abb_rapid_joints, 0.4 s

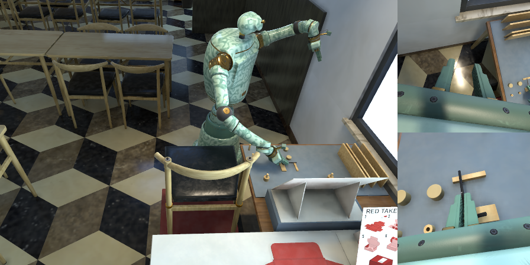R joints 51 43 -65 58 124 -30 122, 633 -300 784, 62 49 -61, 63 -77 2, 4. L joints 121 48 -83 108 127 -125 -63, 518 246 1225, 49 13 -86, 27 -96 1, 32. Torso joints 329. Base. Camera 849 -1583 1976, -43 63 -65, 81 59 5
T_ROB_R: MoveAbsJ [51.1,42.8,-64.7,58.3,124.4,-29.6,121.6], vmax, fine, tool0;
T_ROB_R: g_MoveTo 4.2;
T_ROB_L: MoveAbsJ [121.1,47.6,-83.0,107.6,126.9,-124.6,-63.4], vmax, fine, tool0;
T_ROB_L: g_MoveTo 32.2;
Set_torso [329.0];
Set_base [0.0,0.0,0.0];

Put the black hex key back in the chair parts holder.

T_ROB_R: MoveAbsJ [49.8,41.2,-62.9,55.9,125.5,-30.2,118.8], vmax, fine, tool0;
T_ROB_R: g_MoveTo 0.0;
